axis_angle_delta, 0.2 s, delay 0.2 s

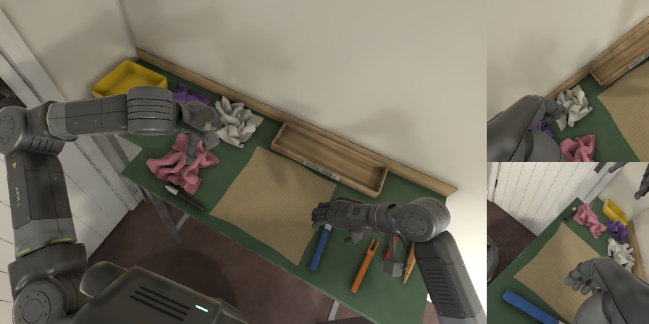R 472 -168 101, 0 0 -100, -2 100 0, 65, tips 15 7 124, 21 87 126, 4 87 125, -12 87 122, -27 89 109. L 469 192 231, 0 0 -100, -100 0 0, 96, tips 15 12 123, 21 -106 124, 4 -106 125, -13 -107 122, -28 -104 102. Base. Camera 164 -59 775, 47 23 -85, 49 -87 4

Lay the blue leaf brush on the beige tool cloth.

right position: 0.0 0.0 -1.6; gripper: 4.2; thumb: 0.0 0.9 0.0; index: 0.0 -0.8 0.0; middle: 0.0 -0.8 0.0; ring: 0.0 -1.2 0.0; little: 0.0 -1.3 0.0
left position: 0.0 0.0 0.0
base: 0.0 0.0 0.0
